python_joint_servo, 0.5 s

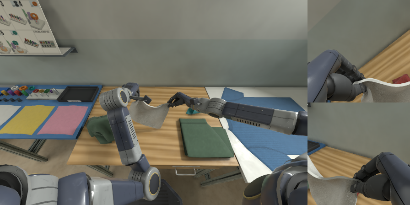R joints 59 89 -116 104 55 -4 74, 508 -92 369, 5 67 -74, 96 17 21, 0, tips 18 44 125, 23 57 127, 8 51 127, -13 47 122, -28 49 110. L joints -62 42 56 117 -24 -82 -21, 517 90 422, 29 -5 -96, -95 11 -30, 0, tips 15 -41 125, 22 -51 126, 3 -49 126, -13 -47 122, -28 -49 109. Torso joints 648. Base. Head 0 49. Camera 112 -1 847, 66 0 -75, 0 -100 0
right.servo_j([1.023, 1.554, -2.017, 1.823, 0.953, -0.062, 1.290])
right.gripper.move(0.000)
right.move_thumb(0.018, 0.044, 0.125)
right.move_index(0.023, 0.057, 0.127)
right.move_middle(0.008, 0.051, 0.127)
right.move_ring(-0.013, 0.047, 0.122)
right.move_little(-0.028, 0.049, 0.110)
left.servo_j([-1.089, 0.729, 0.985, 2.037, -0.419, -1.428, -0.366])
left.gripper.move(0.000)
left.move_thumb(0.015, -0.041, 0.125)
left.move_index(0.022, -0.051, 0.126)
left.move_middle(0.003, -0.049, 0.126)
left.move_ring(-0.013, -0.047, 0.122)
left.move_little(-0.028, -0.049, 0.109)
torso.move(0.648)
base.move(0.000, 0.000, 0.000)
head.move(0.002, 0.852)

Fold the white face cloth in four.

right.servo_j([0.932, 1.464, -1.783, 1.931, 0.750, -0.577, 1.295])
right.move_thumb(0.020, 0.083, 0.105)
right.move_index(0.019, 0.033, 0.116)
right.move_middle(0.005, 0.038, 0.120)
right.move_little(-0.028, 0.050, 0.110)
left.servo_j([-0.935, 0.752, 1.059, 2.036, -0.194, -1.555, -0.560])
left.move_thumb(0.020, -0.078, 0.105)
left.move_index(0.019, -0.029, 0.115)
left.move_middle(0.005, -0.038, 0.120)
left.move_little(-0.028, -0.050, 0.109)
head.move(0.001, 0.852)
